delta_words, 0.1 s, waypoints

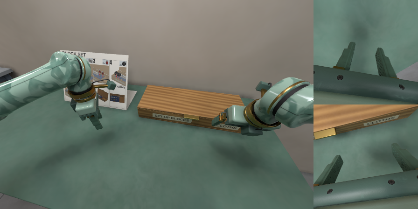R 261 327 243, 6 90 43, 98 2 -19, 101. L -223 344 276, 0 100 -1, 35 -1 -94, 43. Base. Head 0 43. Camera 1342, 0 68 73, 100 0 0

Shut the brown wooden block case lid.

done
